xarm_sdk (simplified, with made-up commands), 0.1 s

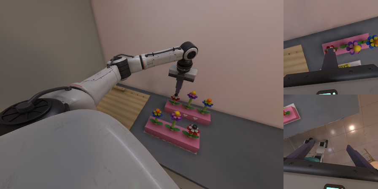R 366 -246 339, 0 0 -100, 0 -100 0, 128. L 610 309 171, 21 8 -98, 35 -94 0, 0. Base. Head 51 40. Camera 124 66 552, 48 60 -64, 78 -63 0
right.set_servo_cartesian([365.5, -246.0, 339.3, -180.0, 0.0, -0.1])
right.set_gripper_position(850)
left.set_servo_cartesian([609.7, 309.1, 170.6, -179.9, -12.7, 20.4])
left.set_gripper_position(0)
base.move(0.0, 0.0, 0.0)
head.move(51.1, 39.7)

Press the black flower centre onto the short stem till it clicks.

left.set_servo_cartesian([609.7, 309.1, 169.6, -180.0, -12.8, 20.4])
left.set_gripper_position(1)
